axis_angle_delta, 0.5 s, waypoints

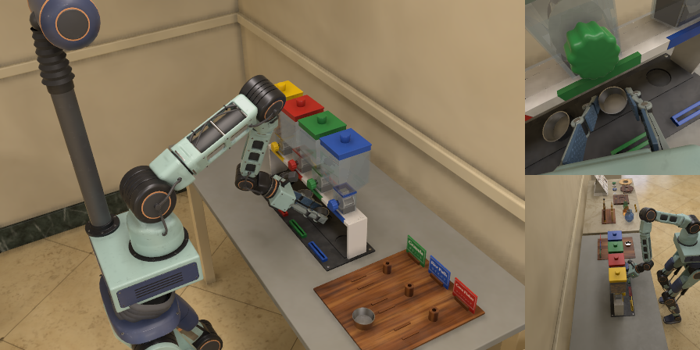R 564 137 799, 74 -21 -64, -27 -96 0, 56. Base. Camera -153 -1119 1945, 32 76 -57, 89 -44 -8

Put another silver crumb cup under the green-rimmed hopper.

position: 1.3 0.0 -0.9; rotation: 0.54 -0.21 0.81 0.2; gripper: 5.3
base: 0.0 0.0 0.0
